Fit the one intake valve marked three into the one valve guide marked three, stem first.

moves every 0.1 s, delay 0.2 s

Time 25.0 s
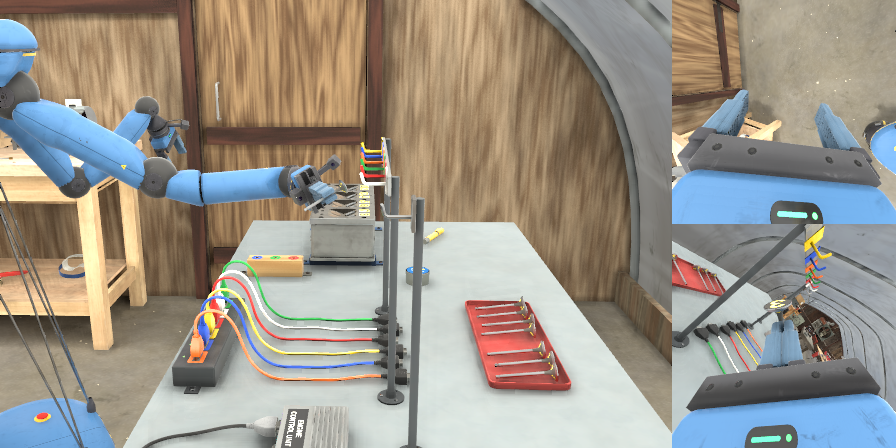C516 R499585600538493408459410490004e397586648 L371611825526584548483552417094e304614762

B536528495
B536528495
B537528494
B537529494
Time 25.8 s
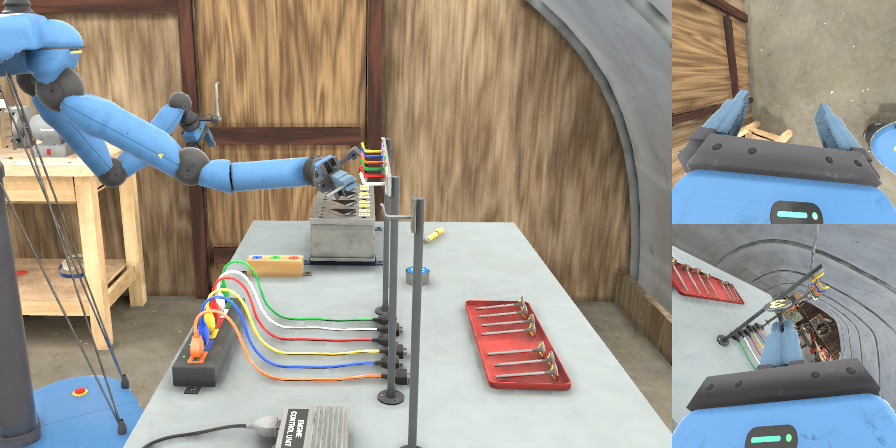C516 R510585628535493406458410491004e410586681 L390611857527584547480552417094e322614799

B537529495
B537529494
B537529494
B537529494
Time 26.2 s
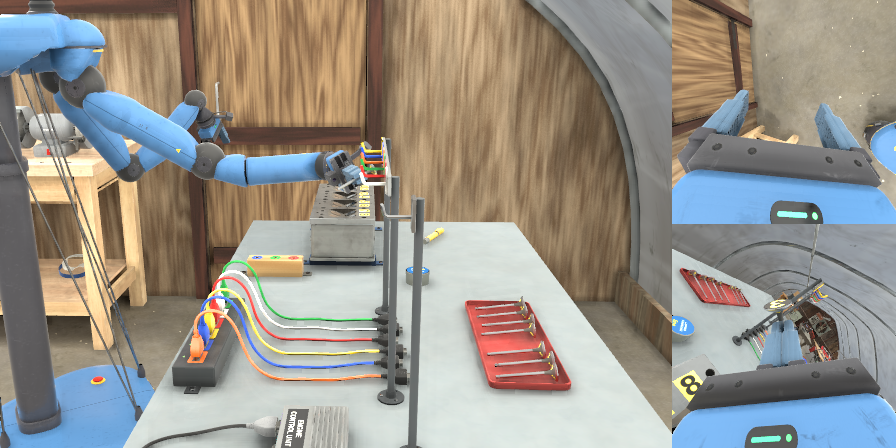C516 R517585644533493406458410492004e417586699 L400611875528584546479552418094e331614817

B536528494
B536528494
B536528495
B536528495
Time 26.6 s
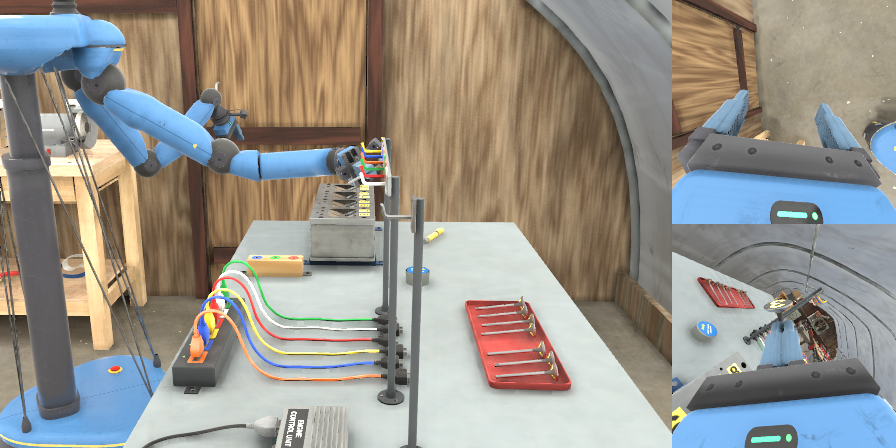C516 R523585658531493405458410493004e425586715 L411611892529584546477552418094e341614835

B535528495
B535528494
B534527494
B533526495
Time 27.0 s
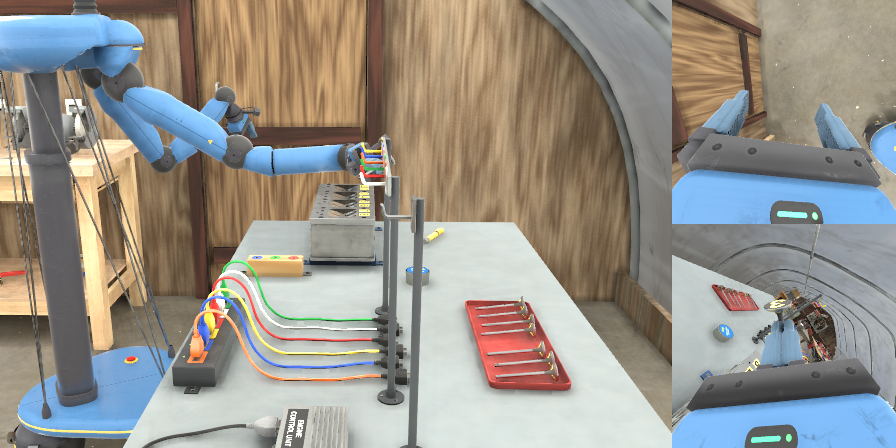C516 R530585673530493405458410494004e433586731 L422611908530584545476552418094e350614853

B533525495
B532525495
B531525495
B530524495
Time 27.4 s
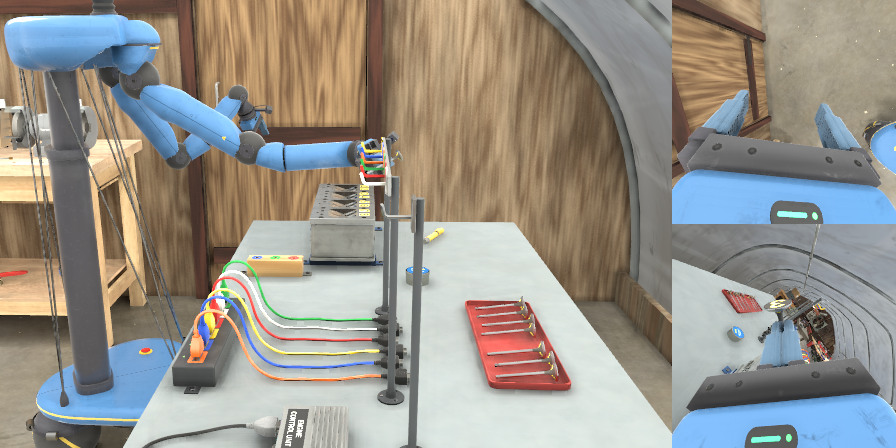C516 R536585686528493404458410494004e440586746 L432611923530584545475552419094e360614869

B530523495
B529523496
B528522496
B527521496
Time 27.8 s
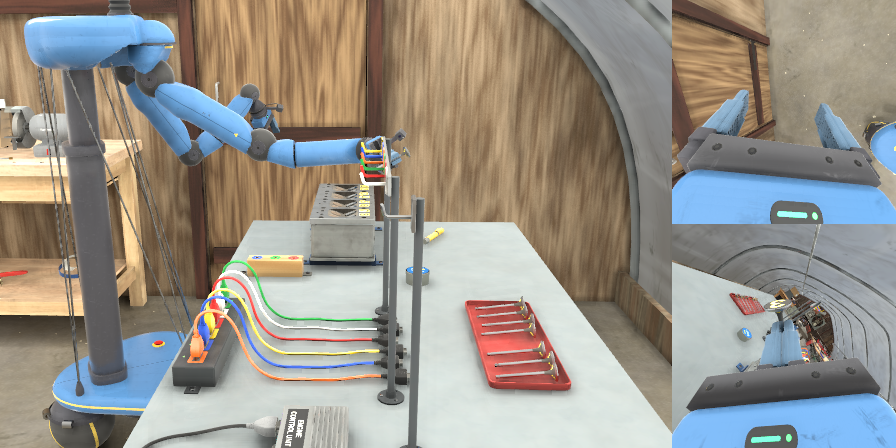C516 R543585699527493404458410495004e447586759 L442611938531584544473552419094e368614883

B526520496
B525520496
B523519496
B522518497
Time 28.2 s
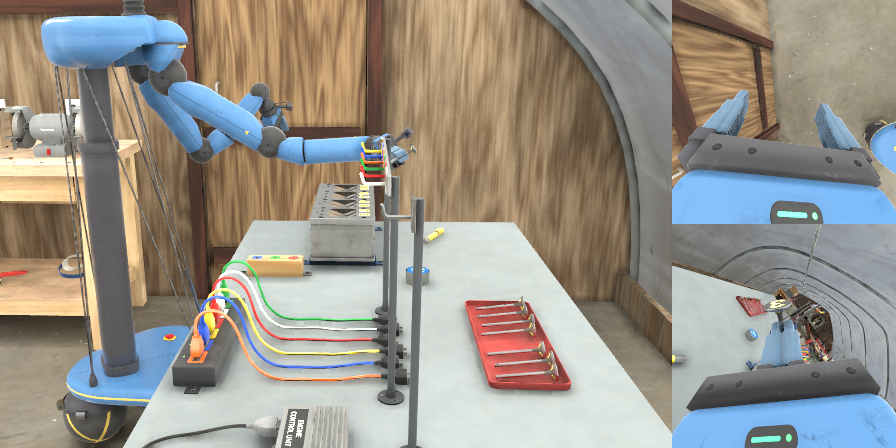C516 R548585708526493404458410495004e453586771 L449611948532584544472552419094e376614896

B521516497
B520515497
B519515497
B518514497
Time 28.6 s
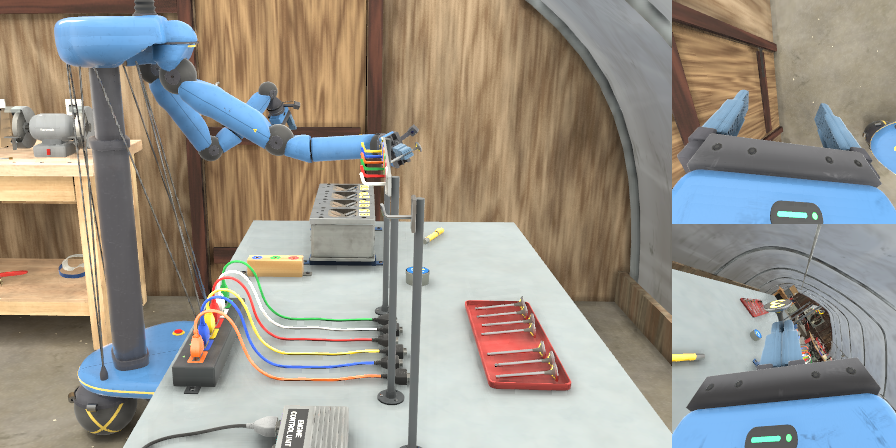C516 R552585717525493403458410496004e458586780 L456611957532584544472552420094e382614906

B516513497
B515512498
B514511498
B512509498
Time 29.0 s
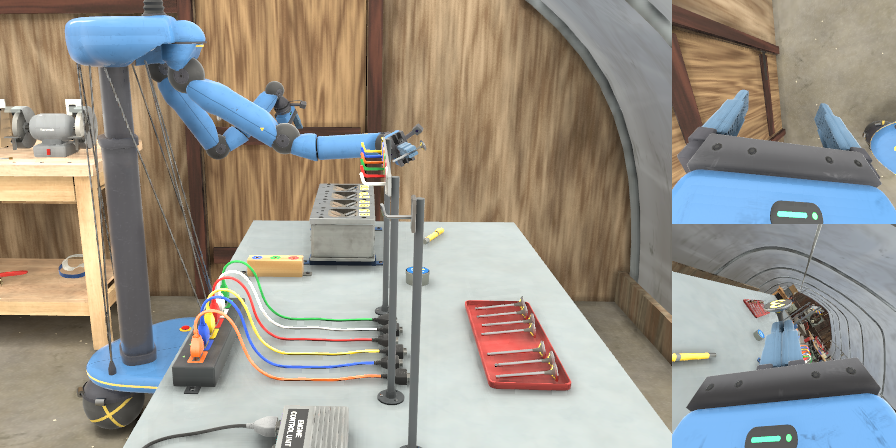C516 R556585723524493403458409496004e462586787 L462611965532584543471552420094e387614914

B510508498
B509507499
B508507499
B507505499
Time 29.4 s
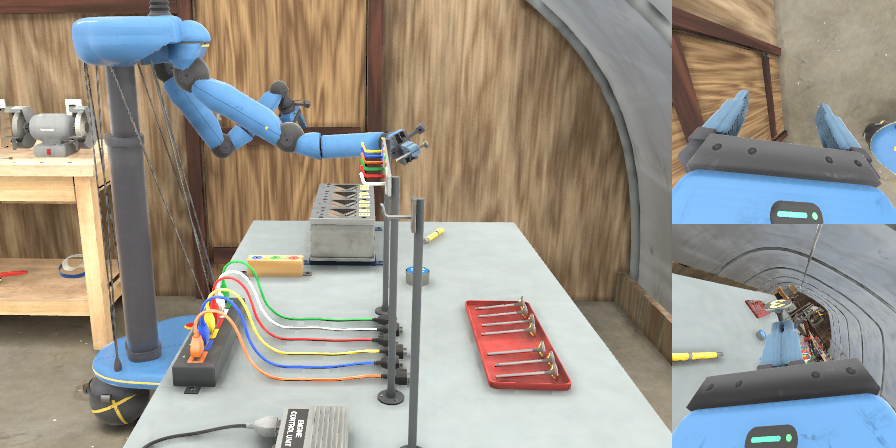C516 R558585727523493403458409496004e465586792 L465611969533584543471552420094e391614919

B505504499
B504503499
hold
hold
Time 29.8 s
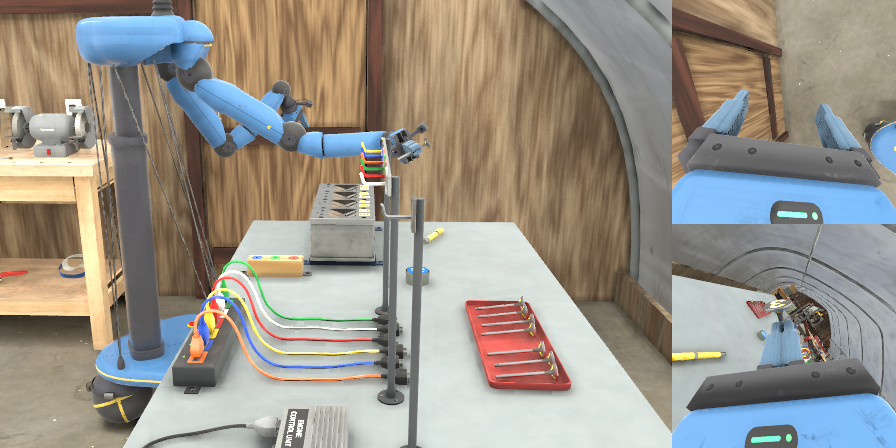C516 R559585730523493403458409496004e466586795 L467612972533584543470552420094e392614921

B501500500
B502501499
B504502498
B505503497
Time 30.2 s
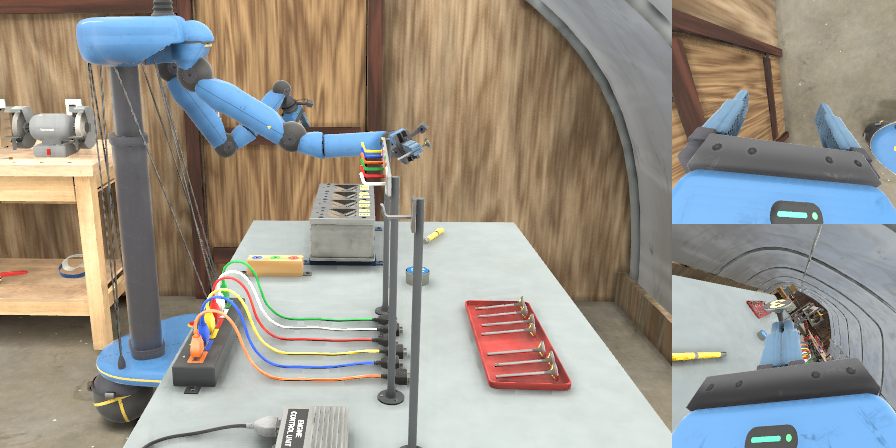C516 R559585729523493403457410496004e466586795 L468611972533584543470553420094e393614922

B507503496
B508503495
B510504494
B511505493
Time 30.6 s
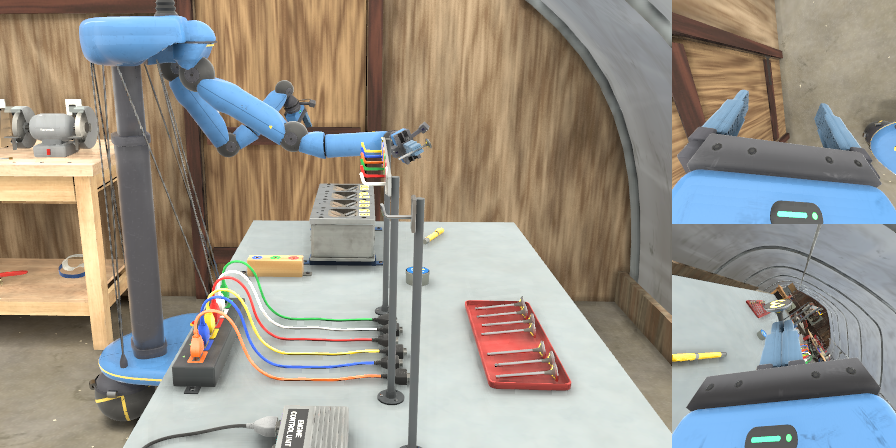C516 R560585729522493403458410497004e468586796 L472611973533584543469552421094e396614924

B513506492
B514506491
B515506491
B516507490
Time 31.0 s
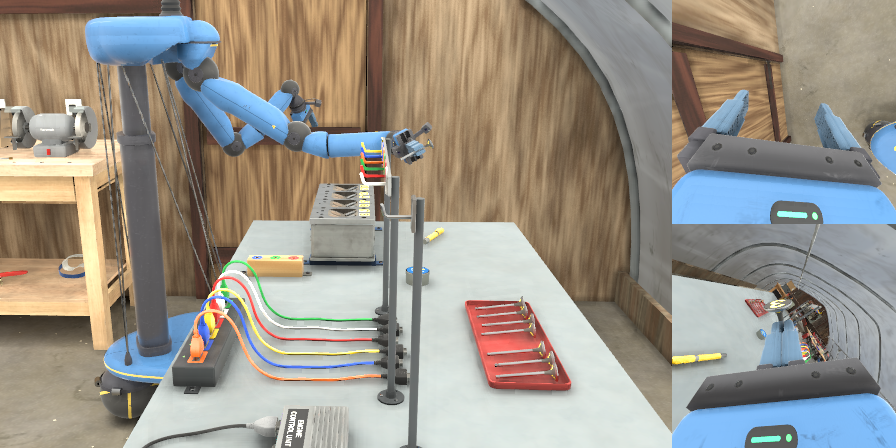C516 R561585729519493402457410498004e471586797 L479611974534584542467552421094e402614927

B518508489
B520508488
B521508488
B522509487
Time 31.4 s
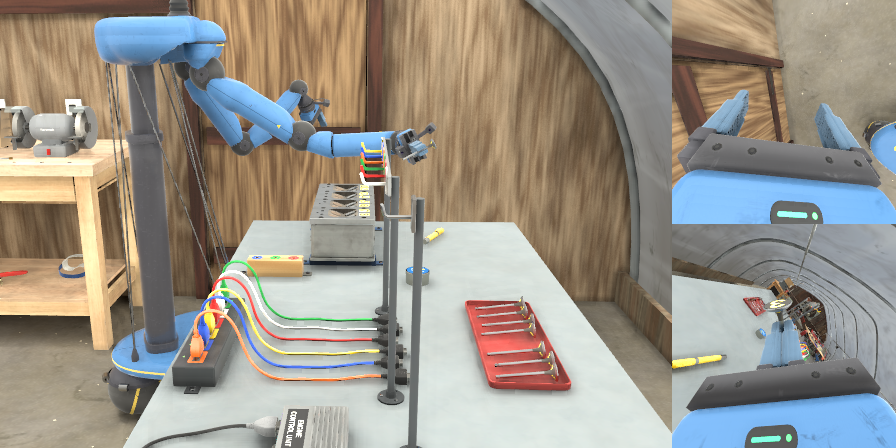C516 R563585728516493402457410499004e475586799 L489611976536584541465552422094e411614931

B523510486
B524510485
B525511484
B526511484
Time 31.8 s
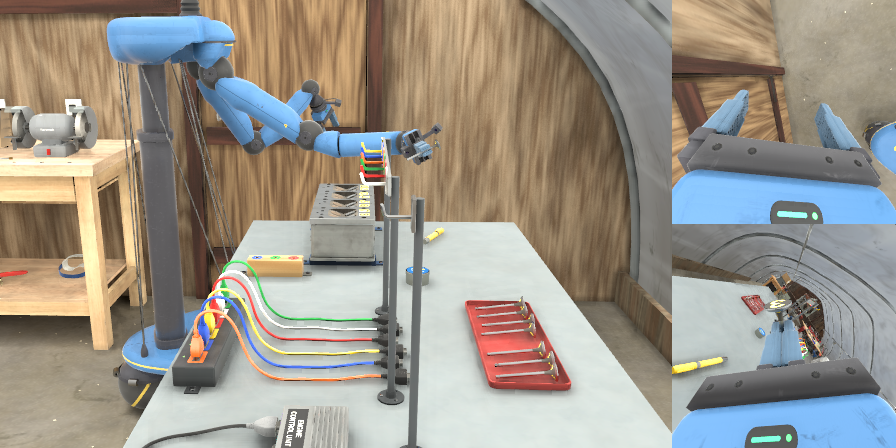C516 R566585726512493401457410501004e481586802 L502611977537584539462552424094e422614936

B527512483
B528512483
B530512482
B531512482
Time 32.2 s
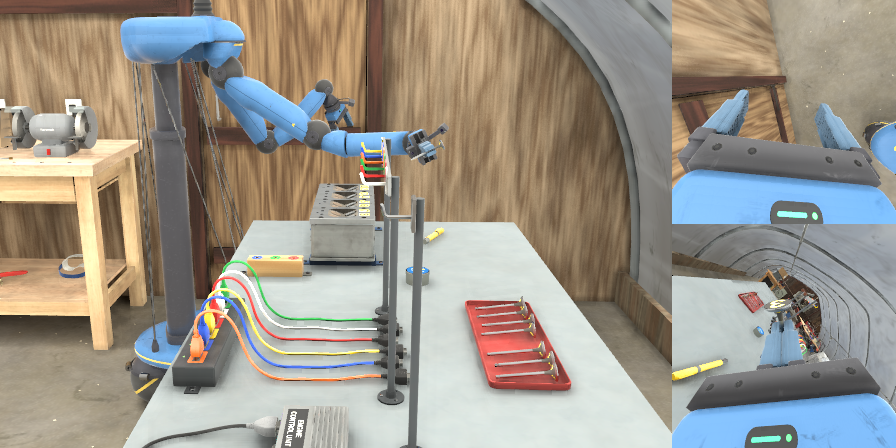C516 R569585725506493400458410504004e488586804 L520611979540584537457552426094e436614941

B531513481
B531513480
B533513480
B534514480
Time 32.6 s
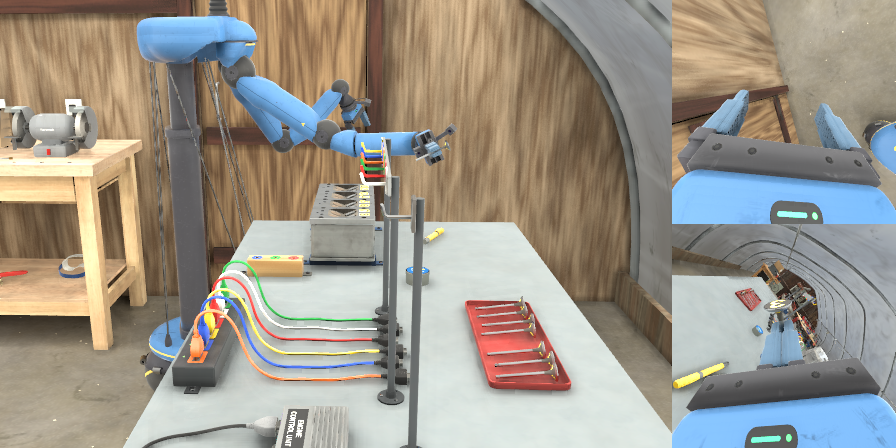C516 R572585722501493400458409506004e496586806 L536611979541584535453552429094e452614946

B534515479
B534514479
B535514479
B536515478
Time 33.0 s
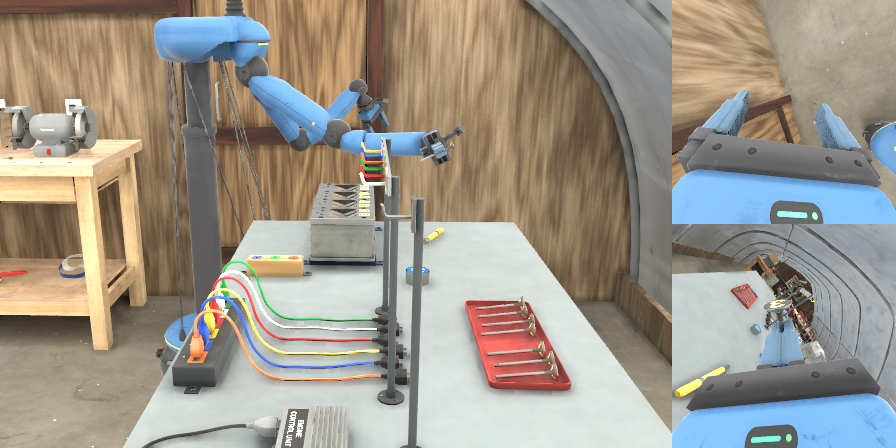C516 R576585720495493400458410509004e505586809 L556611978544584532449552432094e470614951

B536515478
B536515478
B536515478
B537515477
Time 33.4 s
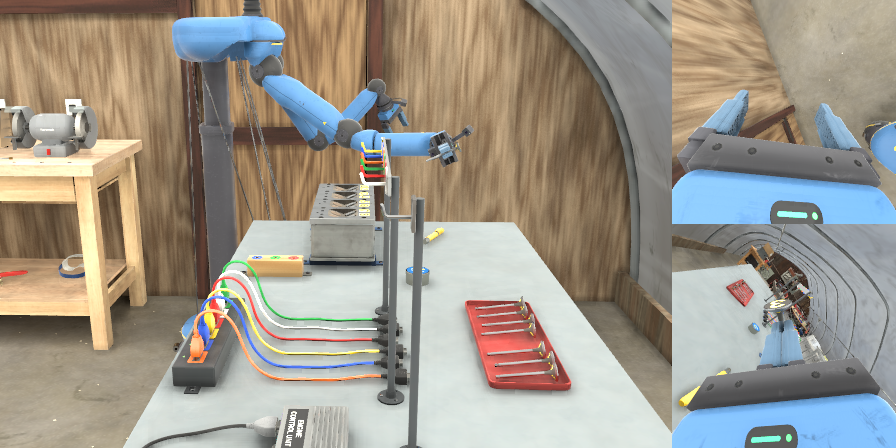C516 R579585717488493401459410511004e514586810 L577611976546584529445552435094e489614955

B537515477
B537515477
B537515478
B537515478
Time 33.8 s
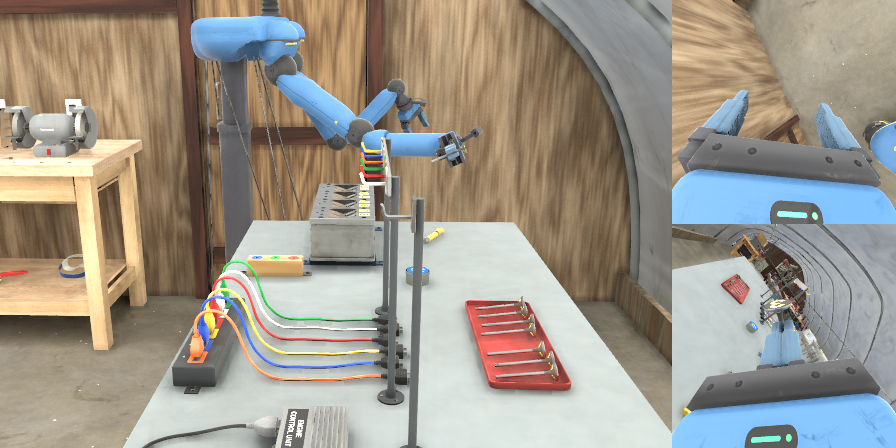C516 R582585714481493402460410514004e524586811 L598611972548584526440552439094e509614957

B537516477
B537516477
B537515478
B536514478
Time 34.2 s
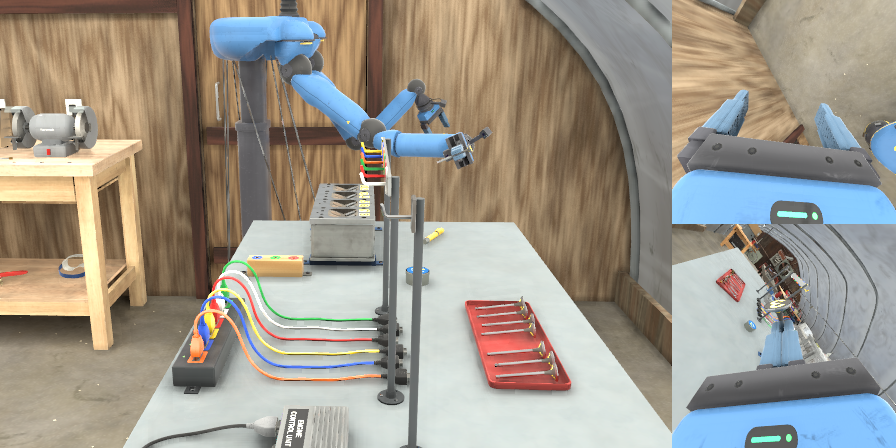C516 R585585710474493404461410517004e534586812 L619611967549584522436552444094e529614958

B536515478
B535515478
B535514479
B534514479
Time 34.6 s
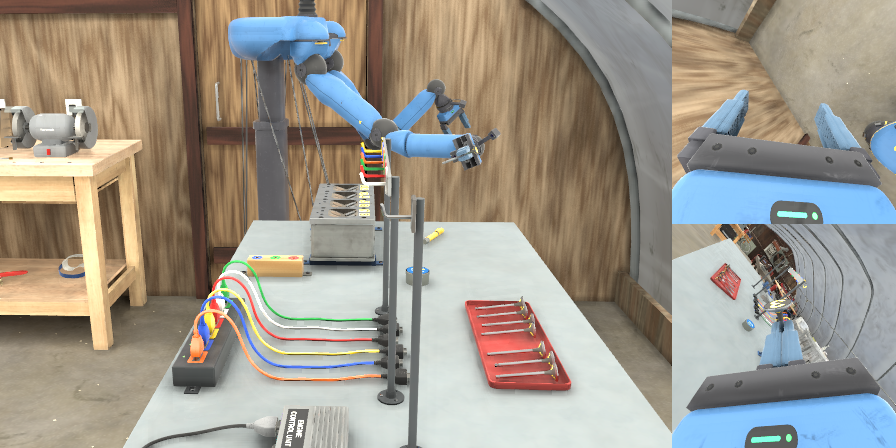C516 R588585706467493406462409520004e544586811 L641611960551584519432552449094e549614958

B534514479
B534514480
B533514480
B532514480
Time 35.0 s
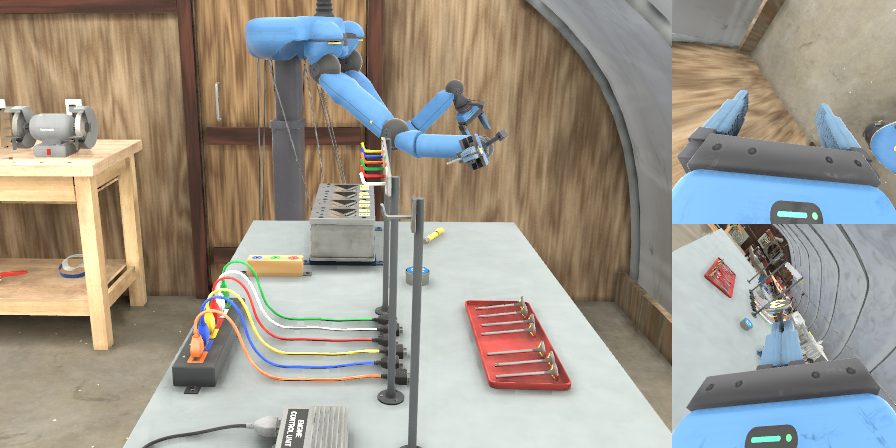C516 R591585703461493408464410522004e553586810 L660611952552584515429552453094e567614956

B531513481
B530512482
B529512482
B529512482
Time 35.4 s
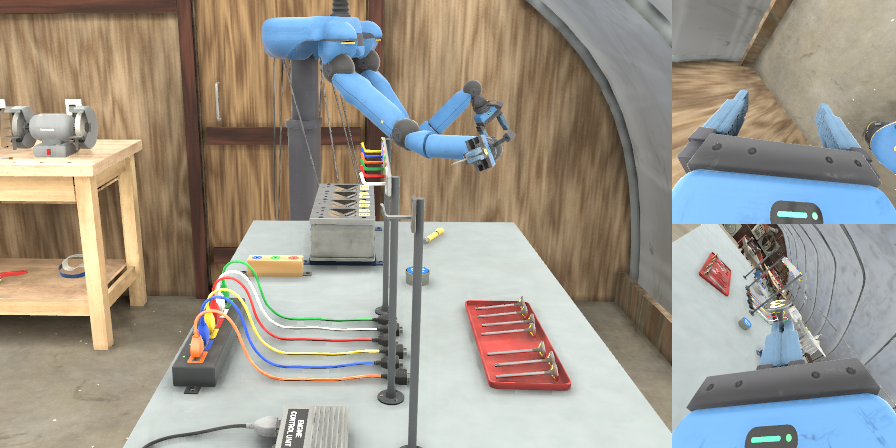C516 R592585700457493410465410524004e561586809 L674611946553584513427552457094e584614954

B528512483
B526511484
B525510485
B524510485
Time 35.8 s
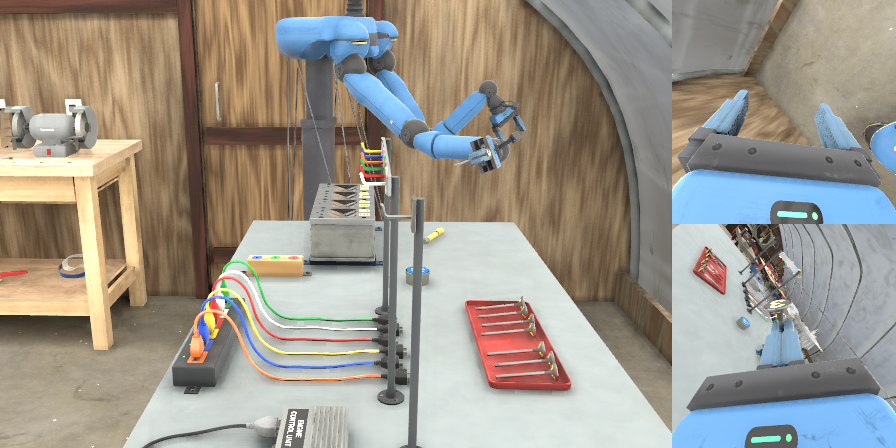C516 R594585697452493413466409526004e568586807 L688612938553584510424552461094e599614951

B523510486
B522509487
B521509487
B520509488
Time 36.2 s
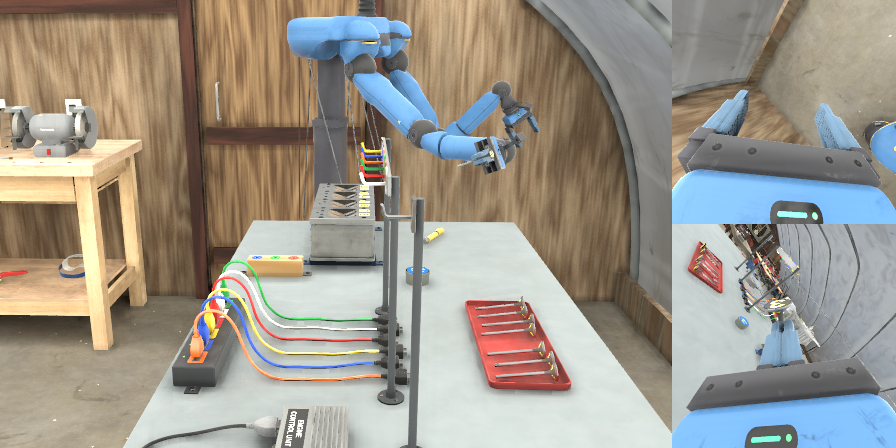C516 R595585694448493415467410527004e575586806 L700611931554584508423552464094e611614948

B518508489
B517507490
B515506490
B514506491
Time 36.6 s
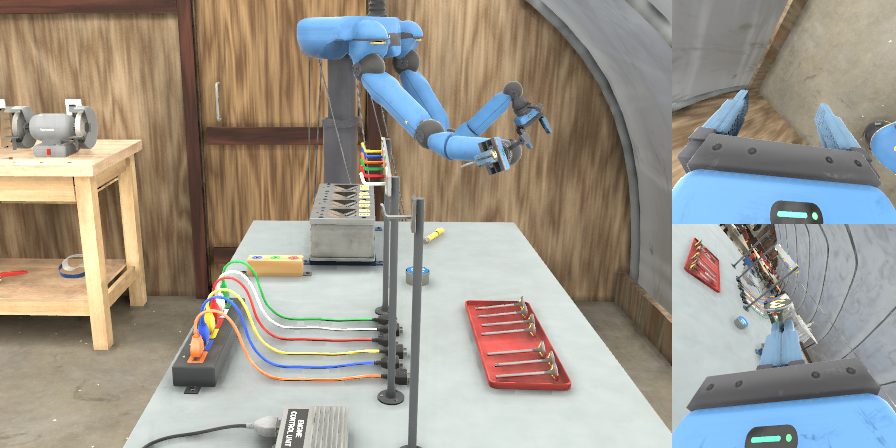C516 R596585692445493417468409528004e579586804 L709612925554584506422552467094e621614945

B513505492
B511505493
B509504494
B508504495
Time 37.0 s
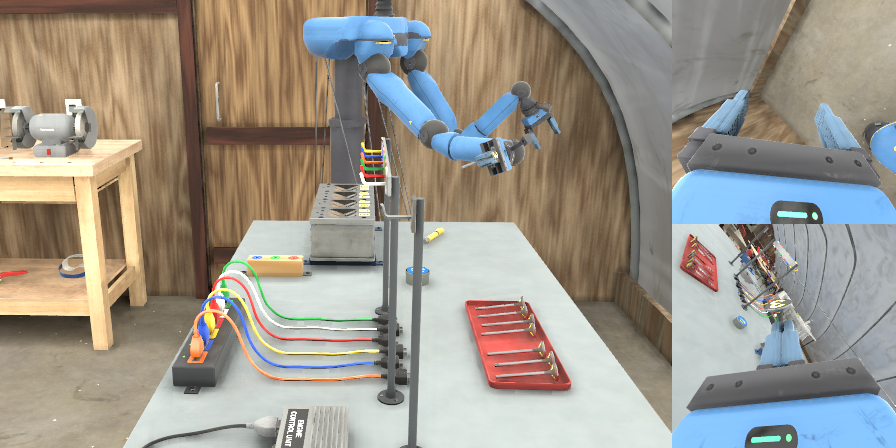C516 R596585690443493418469409529004e582586803 L715611920554584504421552469094e628614942

B507503496
B506502497
B504501498
B502501499
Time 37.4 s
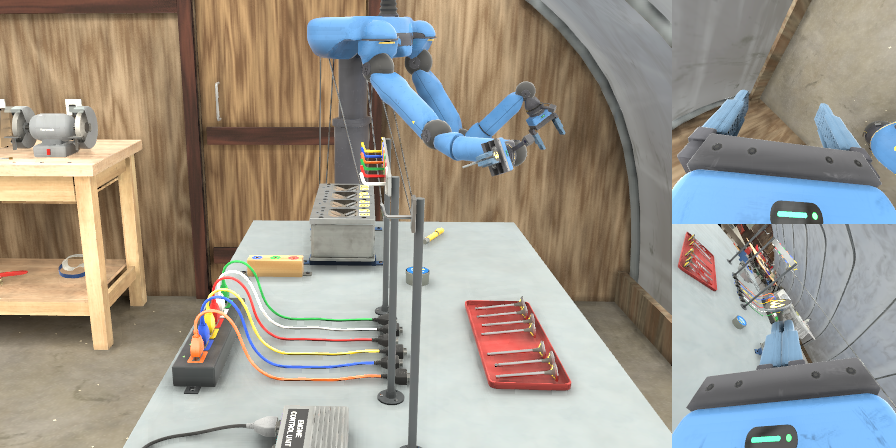C516 R597585689442493419469410530004e584586802 L718611918554584504420552470094e631614941

hold
hold
hold
hold
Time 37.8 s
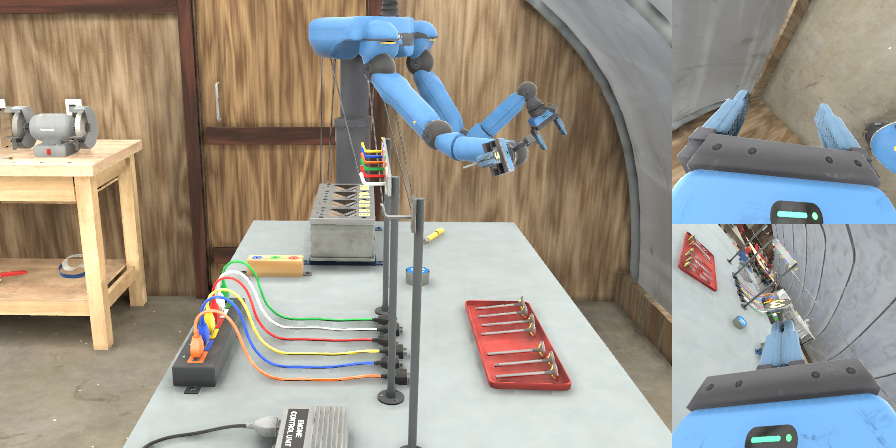C516 R597585689442493419469410530004e585586802 L719611918554584504420552470094e632614941

hold
R493500501498502498500
R483500502496505496500
R469501504494508492500
R459501505492511489500
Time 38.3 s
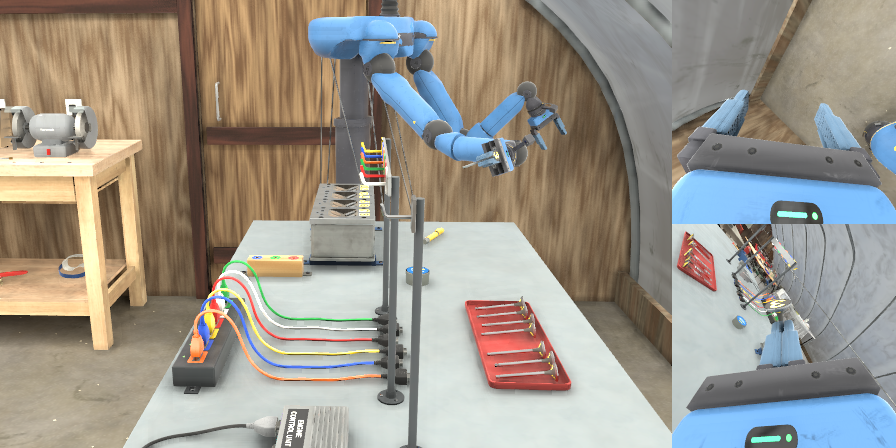C516 R595585689440493420468411532004e584586802 L719611918554584504420552470094e632614941

R448500507489515487500
R441499508487518485500
R437497509486519485500
R438496510486519485500
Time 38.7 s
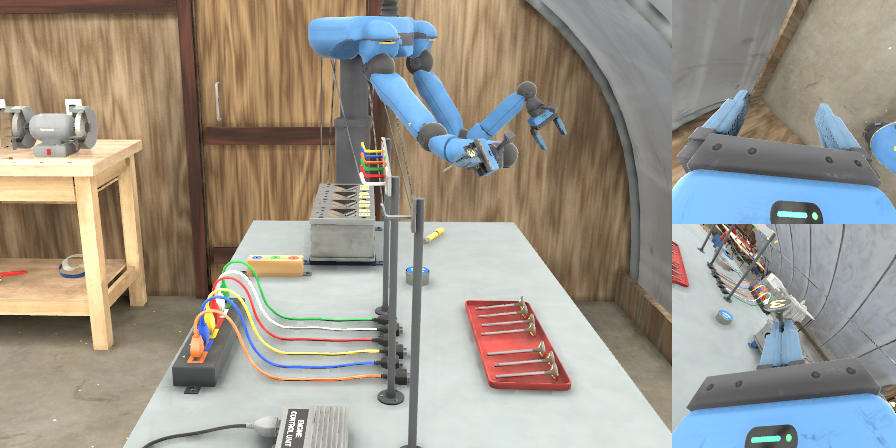C516 R575586692425494434462423550004e578588799 L719611918554584504420552470094e632614941

R439497511485519485500
R440497512485520485500
R442499513485520485500
R444500513485519486500
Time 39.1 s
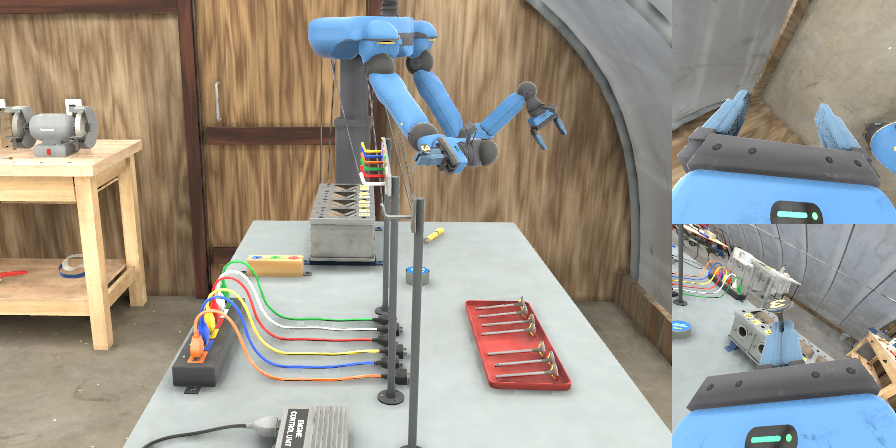C516 R548585697409501458465446576004e569586794 L719611918554584504420552470094e632614941

R445503514485518486500
R447507514485518486500
R452511513485517487500
R458513512486516488500
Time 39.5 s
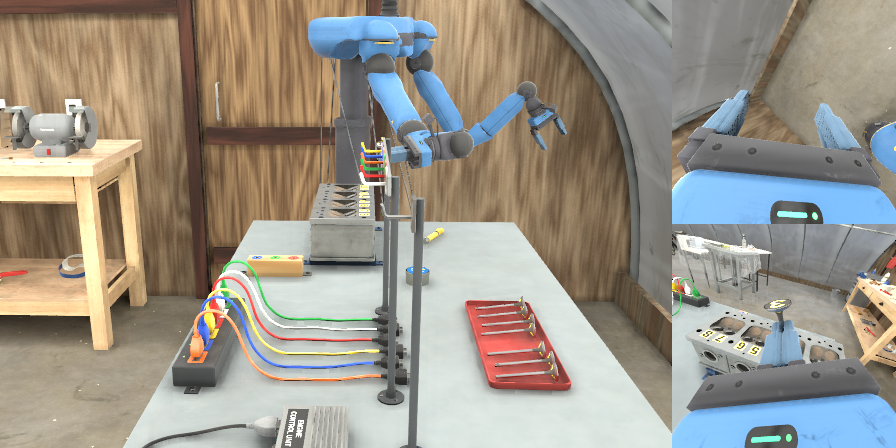C516 R524586703402515484480472594004e559583789 L719611918554584504420552470094e632614941

R467515510488513490500
R475514508490510492500
R483511505493507494500
R489507504495505496500
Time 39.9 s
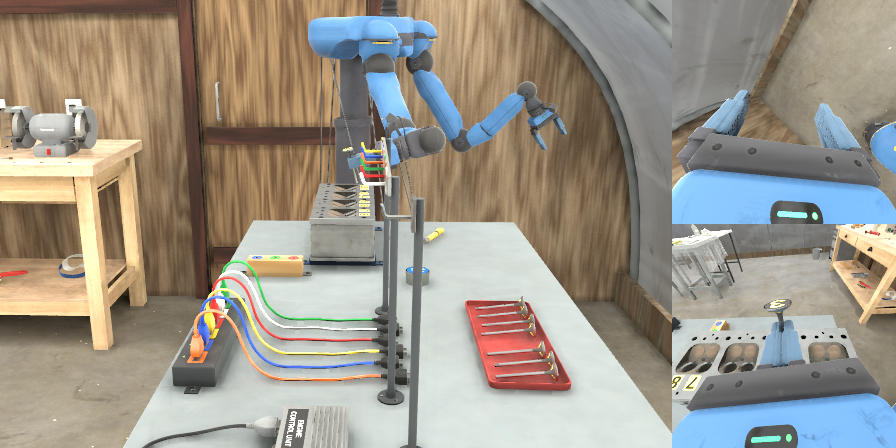C516 R507592708404529501499494600004e551581786 L719611918554584504420552470094e632614941

R495503502
R498501501
hold
hold
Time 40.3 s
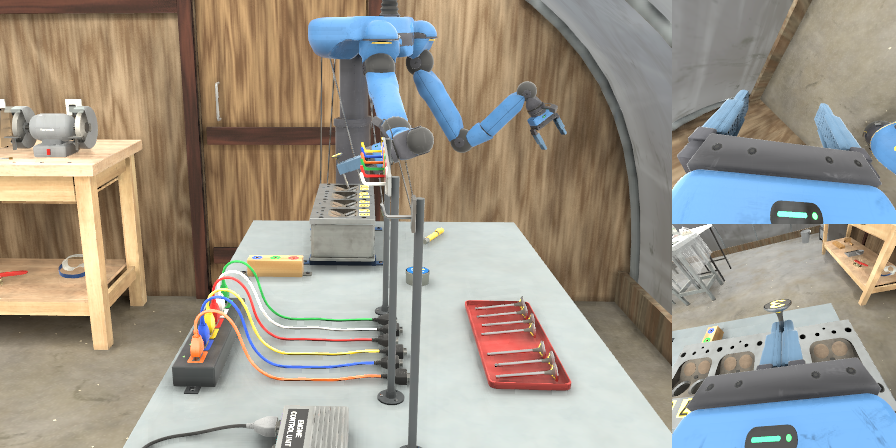C516 R503595709406534505505500600004e549581786 L719611918554584504420552470094e632614941

hold
R502505500
R505511500
R507516500
R507518500499500499500
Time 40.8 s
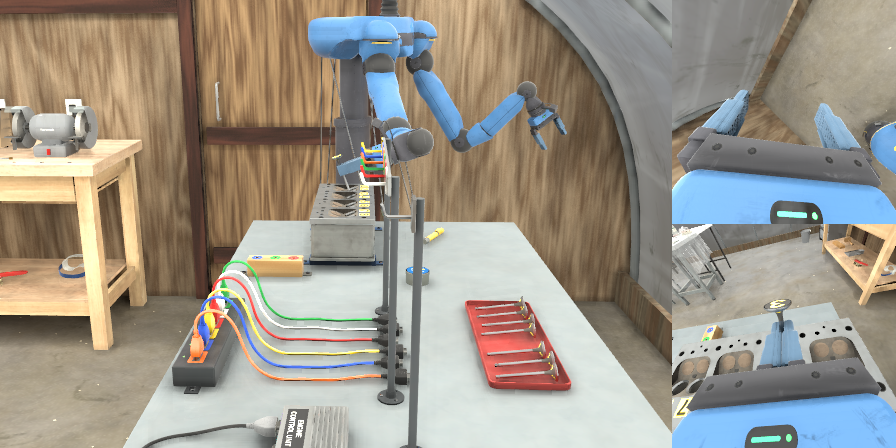C516 R504597709406534505505500600004e550581786 L719611918554584504420552470094e632614941

R506516500
R505513500
R504509500
R503506500
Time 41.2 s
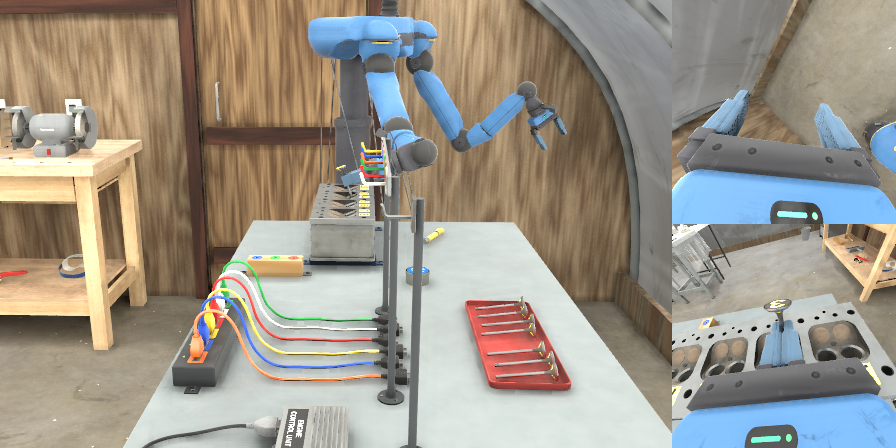C516 R506604709406535505505500600004e551580786 L719611918554584504420552470094e632614941

R502503500
hold
hold
hold
